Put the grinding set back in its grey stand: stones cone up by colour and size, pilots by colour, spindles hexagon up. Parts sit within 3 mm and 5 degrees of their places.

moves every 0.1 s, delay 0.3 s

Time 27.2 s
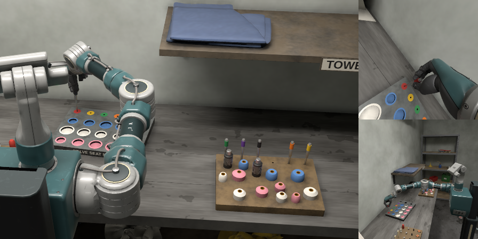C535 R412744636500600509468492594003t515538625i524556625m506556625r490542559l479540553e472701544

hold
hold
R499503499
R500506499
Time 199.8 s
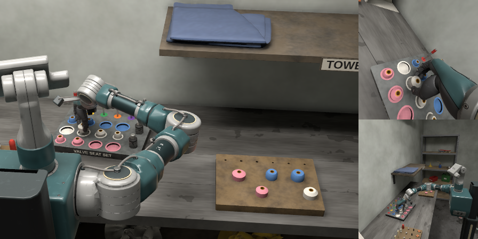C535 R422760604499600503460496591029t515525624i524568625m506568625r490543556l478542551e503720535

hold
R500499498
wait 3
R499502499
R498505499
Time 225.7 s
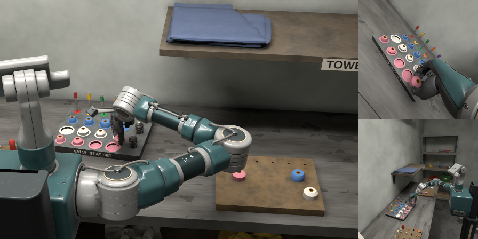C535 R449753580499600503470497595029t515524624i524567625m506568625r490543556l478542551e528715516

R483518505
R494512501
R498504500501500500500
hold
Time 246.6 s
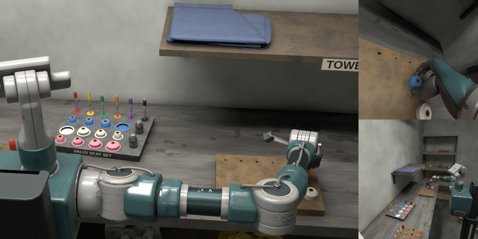C535 R593763547501600505545495589034t515522624i524571625m506570625r491540562l480539556e550705447

R495488501500499500500t501513497m500495498r500500497l500500498
R490479504t501512498i499493499m500495499r500501497l500501498
R476477510500497499500t501511498l500501498
R462481516500495499500t501512498
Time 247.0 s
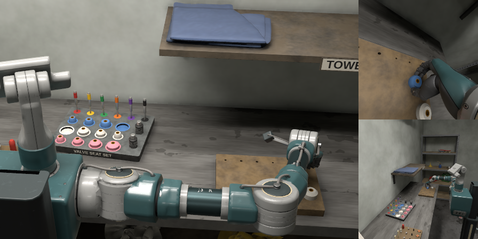C535 R592762547501600505545495589034t515521624i524571625m506570625r490540559l479540554e550705447

R452487521500494500500r500501499l500501499
R449492522500494500500t501511498m500496499
R448495523500493500500t501510498i499494499r500501499l500501499
R447496523500493500500r499501499
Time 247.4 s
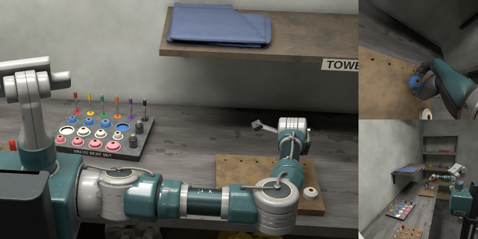C535 R582755552501600505540495591035t515521624i524571626m506570625r490541557l478541552e550705447

R448496523500493500500t501509499m500497499
R448497523500494500500
R448496523500494501500r500501500
R447496523500493501500t501509498i499495499
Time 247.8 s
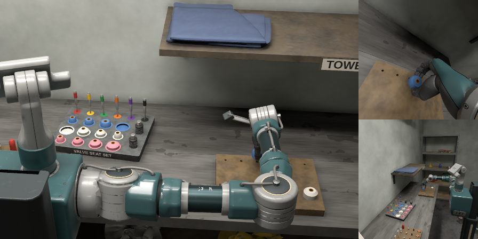C535 R558753563501600505530495595035t515521624i524571626m506570625r490542556l478542551e551707454

R447495523500493500500
R447495523501493500500t501508498l500500501
R448496523501494500500t501509499e496501534
R448496523500494500500t501511498i499494498m500496498e493499537
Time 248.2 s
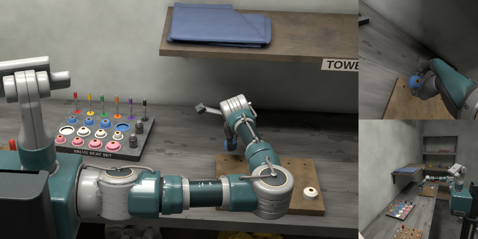C535 R537751573500600505521495598035t515521624i524571626m506570625r490543556l478542551e551710466

R448495523500494500500t501513497i499493498m500495498l501500500e491500538
R448496522500493500500
R448496522500493500500t501514497i499492499
R448495523500493500500t501517496i499491498m500494498
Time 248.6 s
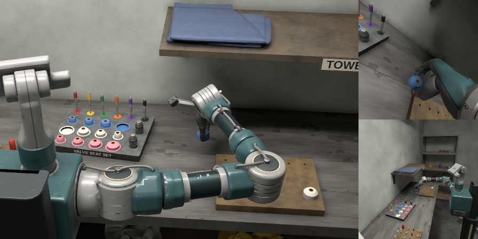C535 R516750583500600505513495599035t515521624i523571625m506570625r490543556l478542551e548710481

R448495523501494500500i499490498m500493498
R447495523501494500500e479500539
R447496522500494500500
R448496523500493500500
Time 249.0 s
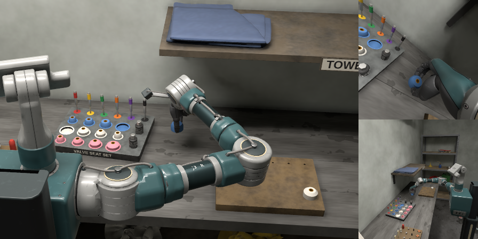C535 R498749592500600504504496600034t515522624i524571626m506570625r490543556l478542551e543712494

R448497523500493500500
R448496522501493500500
R448498521501494500500t501516497i499491498m500494499e467500533
R452502520500494500500e467498530
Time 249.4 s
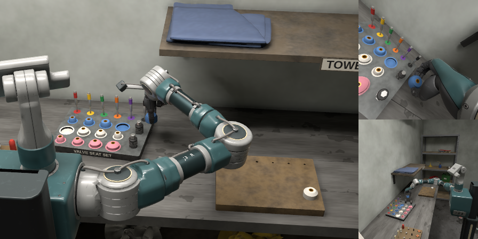C535 R474747603499600504494496600034t515522624i524571626m506570625r490543556l478542551e530712514

R465515515500496500500
R480527508t501515497
R493531502501499501500t501513497i499492498m500494498
R498525499m500495498
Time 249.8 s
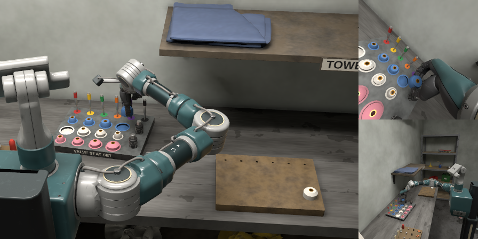C535 R456749612500600504485496599034t515522624i524571626m506570625r490543556l478542551e518712526

R500514498500500500500t501512498i499493498
hold
Rt501514498
R499499499t501515497i499492499
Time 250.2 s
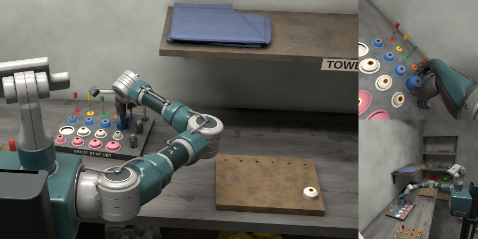C535 R454759613499600505485495599034t515521624i524570625m506570625r490543556l478542551e517717526

R499500499
R499502500
R499504500t501513497
R499506499t501512498i499493498
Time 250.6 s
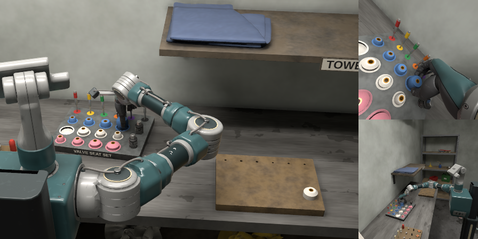C535 R454759613499600504485496599034t515521624i524571626m506570625r490543556l478542551e517718526

R499506499t501511498m501496499
R499506499
R499505499
Rt501512498
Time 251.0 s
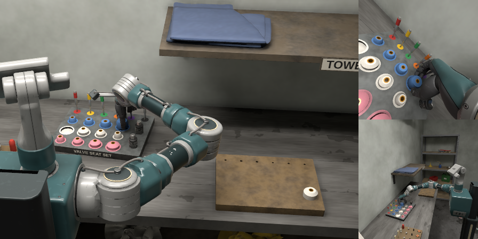C535 R454762613499600504485496599035t514521624i524570625m506570625r490543556l478542551e517719526

hold
hold
R499500499t501507499i499496499m500498499
Rt500501500i500500501m500499500
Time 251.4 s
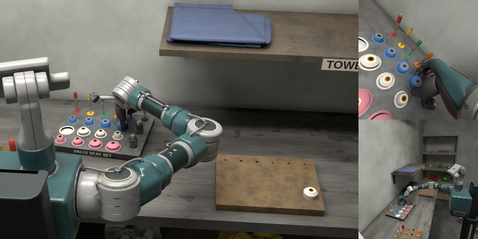C535 R454763613499600504485496599035t514521624i524571625m507570625r490543556l478542551e517720526

Rt500499500i500501500m500501500
Rt500498500i500501500m500502500
Rt500498500i500502499m500502500
Rt500497500i500503500m500503500
Rt500494500i500505500m500505500r500498503l500498502
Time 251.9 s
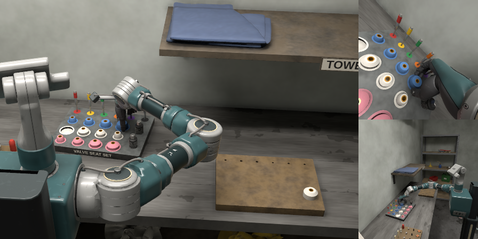C535 R454763613499600504485496599038t514520625i524572626m507572625r490543556l478542551e517720526

R499499499r500499503l501498503
R499498499t501495500r500498507l501498506
R499495499m499501500
R498486496t500501500r500500504
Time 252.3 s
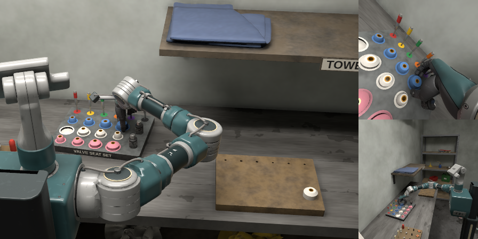C535 R454763613499600504485496599045t514517624i524576626m507576625r490542558l478541552e517720526

R499477492t500502500r500500502l500500502
R505469484500501500500r500500502l500500502e510484494
R516466477500503500500
R530473472500505500500t500501500
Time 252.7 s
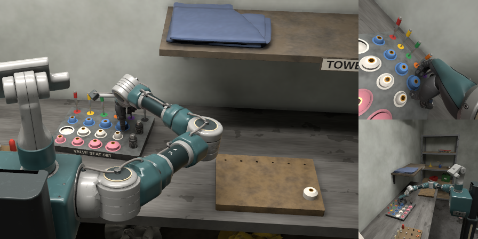C535 R454760612499600504485496599049t515514624i524578626m506578625r490541564l479539558e517719526

R542486470500506500500r500499501
R549495471500507499500
R550499471500507499500
R550501471500507500500e531497457
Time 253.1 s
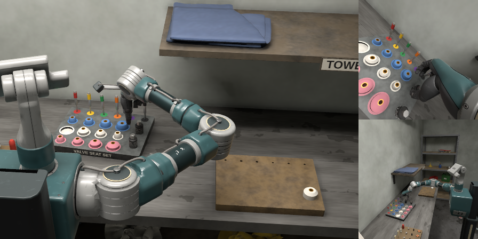C535 R465748601499600505491495599048t515515624i524578626m506578625r490541566l479539559e528713517

R550502471499507500500e528495456
R551501471499507500500
R551501472500507500500
R551501472500507500500
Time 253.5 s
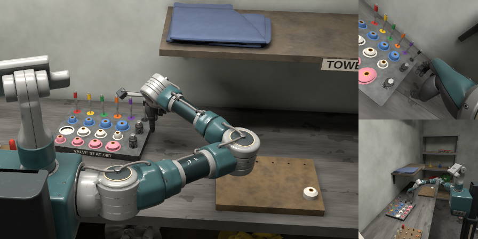C535 R486749589499600505501495600047t515516624i524578626m506578625r490540566l479539559e540712499

R550501471500507499500
R550500471500507499500
R550500471500507500500
R551501471499507500500
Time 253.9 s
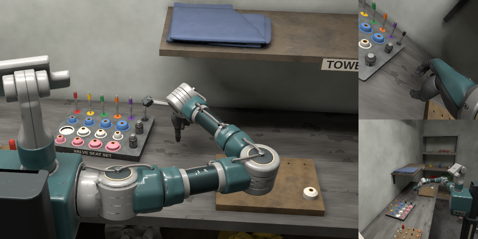C535 R505750579499600505510495599047t515516624i524578626m506578625r490540566l479539559e547711485

R551501471499507500500
R551500472500507500500
R551500472500507500500
R550501471500507499500e498494464
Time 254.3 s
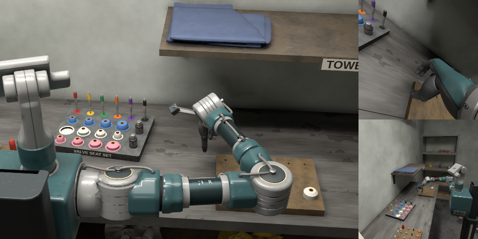C535 R528750566500600505521495598047t515516624i524578626m506578625r490540566l479539559e551708461

R550501471500508499500e497498467
R550501471500507500500e495497470
R551501471500507500500e495496474
R551501471500507500500
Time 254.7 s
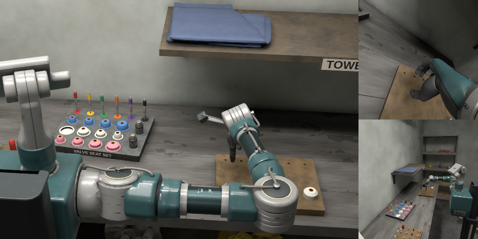C535 R549751554501600505531495595047t515516624i524578626m506578625r490540566l479539559e550705446

R550500472500507500500
R550500471500507499500
R550500472500507499500
R549501472500507500500
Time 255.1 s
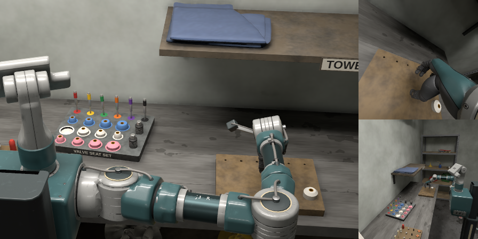C535 R568752544500600505539495592047t515516624i524578626m506578625r490540566l479539559e548704438

R545501474500507500500
R536502479500506500500
R525502485500504499500
R513501493e501504502
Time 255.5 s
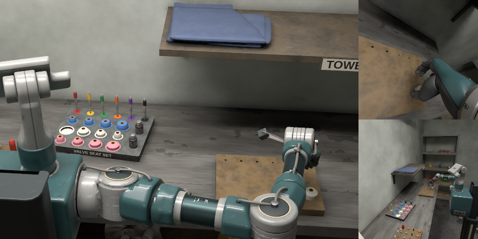C535 R589752533501600506548495587047t515516624i524578626m506578625r490540566l479539559e546703432

hold
R499499500
hold
hold
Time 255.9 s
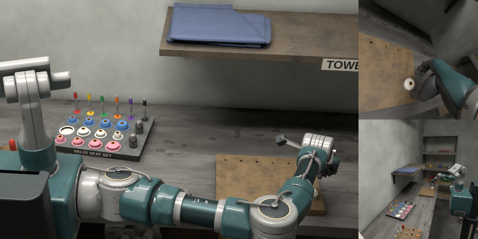C535 R598753527501600506552495585047t515516624i524578626m506578625r490540566l479539559e546703431

hold
R498499500
hold
R498499500
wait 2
R498507500
R498514500
R499519500
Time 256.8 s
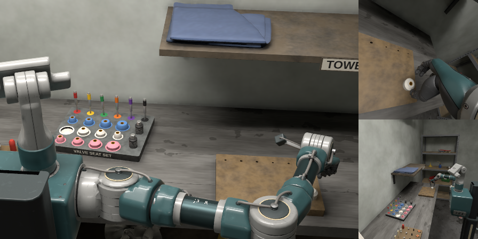C535 R598753527502600505552494585047t515516624i524578626m506578625r490540566l479539559e546703431

R499518500
R499517499
R498513499
R499507500
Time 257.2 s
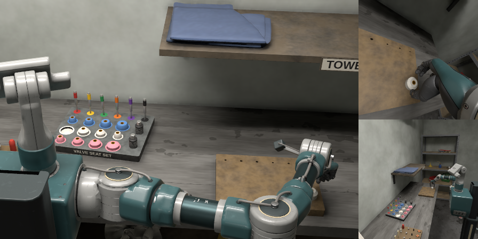C535 R598759527502600505552495585047t515516624i524578626m506578625r490540566l479539559e546703431

R499502500
hold
hold
Rt500503500i500497500m500497500
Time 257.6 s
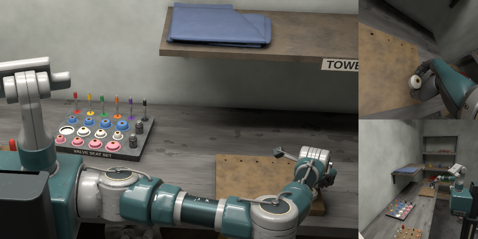C535 R598764528502600505552494585047t515516624i524578626m506578625r490540566l479539559e546703432

Rt500505500i500495500m500495500
Rt500505500i500495500m500495500
Rt500505500i500494500m500495500
Rt500504500m500496500
Rt500502499i499498499m500499499
Rt501509498i499496499m500497499r500501498l500500499
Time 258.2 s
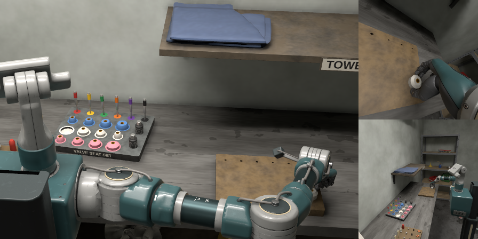C535 R598764527502600505552494585038t515520625i524573626m506573625r490540566l479539559e546703432

Rt501516496i499493498m500494497r500500497l501500497
Rt501517496i499492498m500493498r500500497
R498499500t501517497i499491499m500492498r500500497l501501497
Ri499491498r500500497l501500498
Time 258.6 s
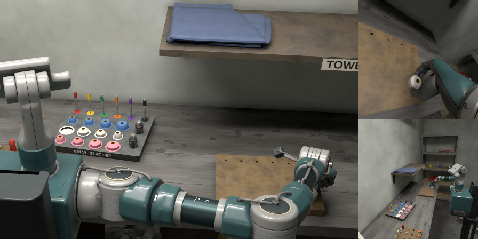C535 R598764527502600505552495585036t515521624i524572625m506572625r490540565l478539559e546703432

Rr500500497l500500498
Rr500500497l500500498
R498497500t502515497i499492499m500493498l500500498
R494488501i499493499r500501497l500501498
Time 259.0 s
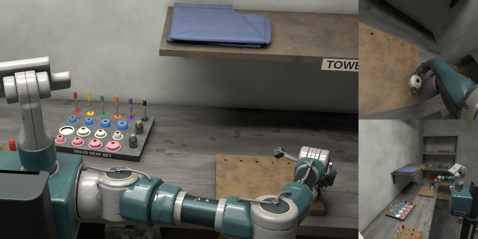C535 R598764528502600505552494585034t515522624i524571625m506571625r490540561l479540555e546703432

R487479502500498500500t502514497l500501498
R472478506500496500500m500494498
R456484510500494500500t501513497r500501499l500501499e498500494
R446491513500493500500t501512497l500501499e498501494
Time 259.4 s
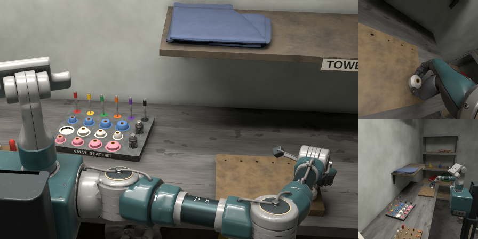C535 R597761528502600505552494585034t515522624i524571626m506571625r490541558l479540553e546703431

R443496513500492500500i499494499m500495499
R442499513500492501500r499501499
R441500514499492501500t501514497i499493498m500494498
R441500514500492500500t501515497i499492498m500493498r500501499
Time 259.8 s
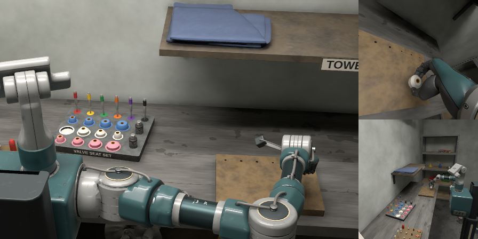C535 R579755532502600506545494589035t515522624i524571626m506571625r490542557l478542551e545702428

R441500514500492500500
R442499514500492500500t501516497i499491498m500492498e505505513
R442499514500492501500e506508517
R442499514500492501500t502516496
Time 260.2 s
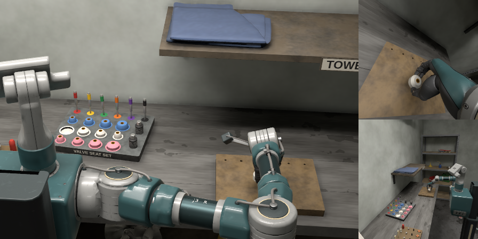C535 R558755537501600505535495593034t515522624i524571625m506571625r490542556l478542551e545702429

R442500514500492500500m500493498
R442500515500492500500t502515497i498492499
R442500516500492501500
R442499517500492501500
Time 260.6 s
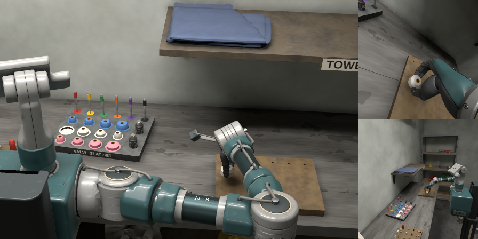C535 R535755543500600505525495597034t515522624i524571625m506571625r490543556l478542551e548704436

R442499518500492500500t501514497i499493498m500494498
R443499519500492500500t501513497
R444499520500492500500
R444499521501492500500
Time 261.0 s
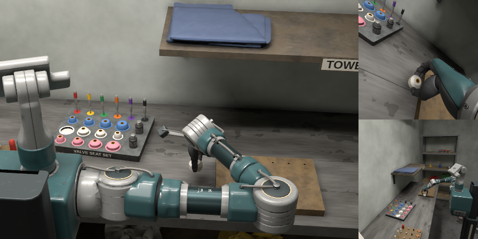C535 R509755551499600504512496599034t515522624i524571626m506571625r490543556l478542551e551707457

R444499522501493500500t501515497e488508557
R445499523500493501500t501516497i499492499m500493498e482507558
R446499524500492500500t502517496i499492498e479505556
R446500525500492500500
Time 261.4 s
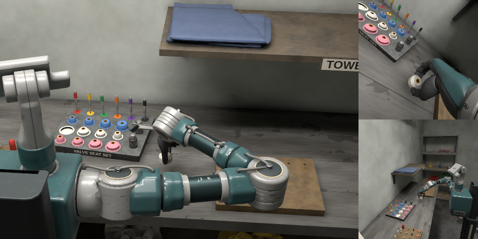C535 R486755560499600505501495600035t515521624i524571625m506571625r490543556l478542551e548712481

R446498526501492500500t501515497
R446499526501492500500
R447499526501492500500
R447499526500492500500
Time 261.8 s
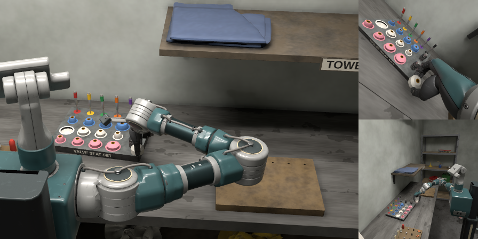C535 R464755571499600504490496599034t515522624i524571625m506571625r490543556l478542551e537714505

R447499526500492501500e460499538
R447499526501492501500
R447499526501492500500
R447500526501492500500
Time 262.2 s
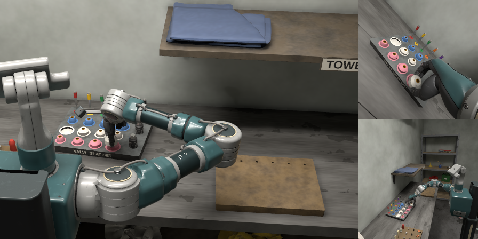C535 R445755581499600504480496598034t515522624i524571625m506571625r490543556l478542551e526716519

R448500526501493500500
R452503527501493500500
R459506528500494500500e458500517
R474511526500495501500
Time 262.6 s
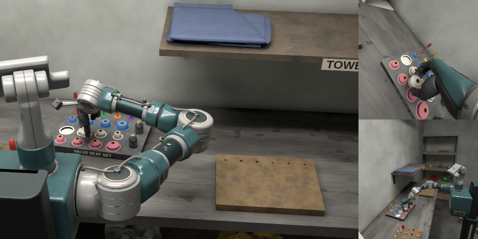C535 R421755593498600504468496595034t515522624i524571625m506571625r490543556l478542551e503716535

R488512521
R498509511
hold
R500500499501500500500
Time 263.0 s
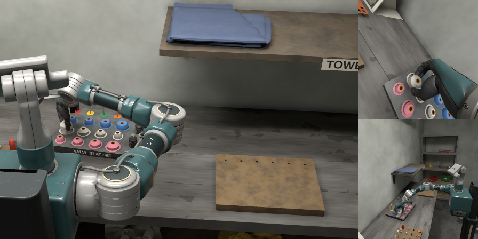C535 R407758605498600503460496592034t515522624i524571625m506571625r490543556l478542551e490717540

hold
hold
R499502499
R499505499
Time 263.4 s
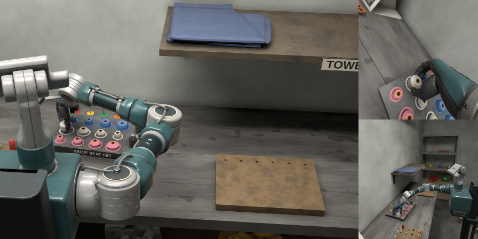C535 R407760607498600504460495592034t515522624i524571625m506571625r490543556l478542551e490718540

R499506499
R499505500
R499505500
R499505499
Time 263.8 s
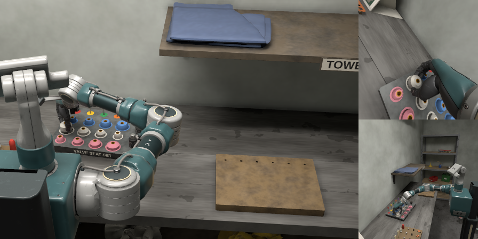C535 R407761607498600504460495592034t515522624i524571625m506571625r490543556l478542551e490718540

hold
R500501499
hold
hold
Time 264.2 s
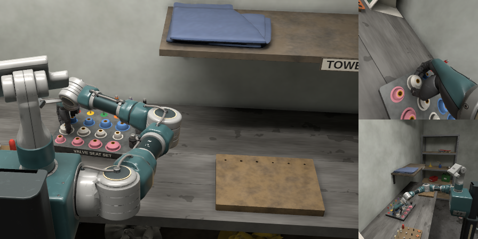C535 R407763607498600504460495592034t515522624i524570625m506571625r490543556l478542551e490720540

hold
hold
hold
R499500498t502516497i499493499m499493498
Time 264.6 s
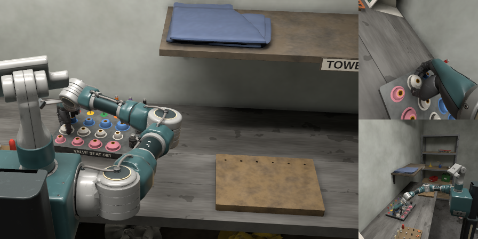C535 R407763607498600504460495592034t515522624i524570625m506571625r490543556l478542551e490720540

hold
hold
hold
Rt501507499i500496499m500497499
R499501499t500499500i500499500m501500500
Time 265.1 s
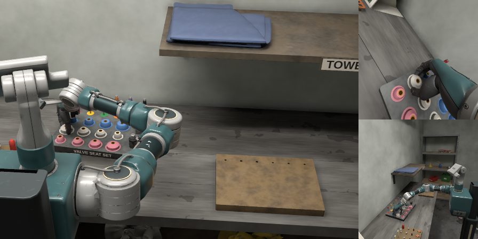C535 R407764607498600504460495592034t515522624i524571625m505571625r490543556l478542551e490720540

Ri500501500m500501500
Rt500498500i500502500m500501500
Rt500498500i500502500m500502500
Rt500497500i500503500m500503500
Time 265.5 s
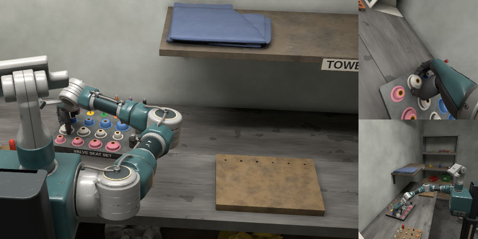C535 R407764607498600504460495592036t515521624i524572626m506572625r490543556l478542551e490720540

R500500499t500494500i500504500m500505500r500500503l500499503
Rt500493500r500499504
R499498499i499502500r500498507l501498506
R499495499t500495500m501500500
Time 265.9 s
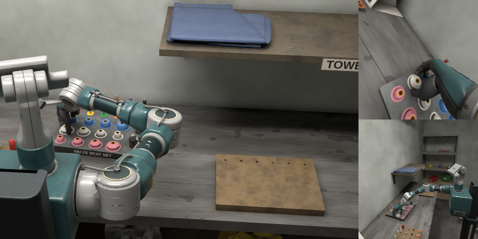C535 R407764607498600504460495592042t515519624i524576626m506576625r490543556l478541551e490720540

R500488497t500499500r499500504l500500503
R502482493t500501500r500500502l500500502
R506474483t500503500r500500502l500500502
R510470473
